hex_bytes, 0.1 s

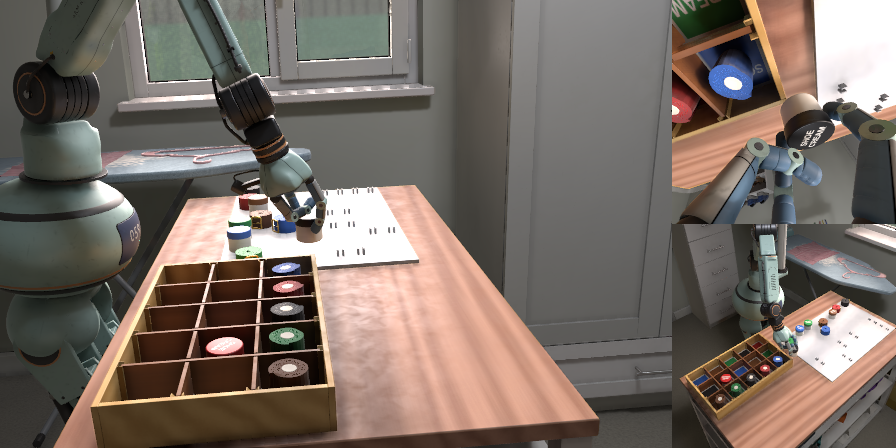R -62 356 1116, 35 92 15, 61 -35 71, 45, tips 0 28 103, 49 28 146, -7 3 146. Base. Camera 475, -1 30 95, 100 4 0

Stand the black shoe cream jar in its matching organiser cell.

76370B7BC81D7B48CEC9B800800800800800800800800800800800800
